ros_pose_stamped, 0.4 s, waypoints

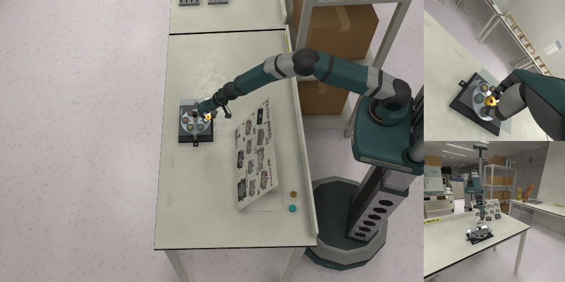R 767 57 1042, 1 -11 -99, 98 21 -1, 12, tips 15 27 124, 15 63 126, 7 44 63. Base. Camera 341 1030 2565, 21 -48 -85, -95 -31 -6
pose: {position: {x: 0.7667, y: 0.0574, z: 1.0417}, orientation: {x: 0.628, y: 0.776, z: -0.038, w: 0.037}}
gripper: {position: 0.0123}
thumb: {thumb_x: 0.0150, thumb_y: 0.0265, thumb_z: 0.1243}
index: {index_x: 0.0151, index_y: 0.0634, index_z: 0.1256}
middle: {middle_x: 0.0068, middle_y: 0.0443, middle_z: 0.0632}
base: {forward: 0.0000, left: 0.0000, turn_left: 0.000}

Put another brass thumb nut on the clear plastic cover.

pose: {position: {x: 0.8191, y: 0.1102, z: 1.0160}, orientation: {x: 0.605, y: 0.795, z: -0.030, w: 0.045}}
gripper: {position: 0.0000}
thumb: {thumb_x: 0.0151, thumb_y: 0.0350, thumb_z: 0.1224}
index: {index_x: 0.0161, index_y: 0.0546, index_z: 0.1234}
middle: {middle_x: 0.0068, middle_y: 0.0443, middle_z: 0.0631}
base: {forward: -0.0005, left: 0.0000, turn_left: 0.000}
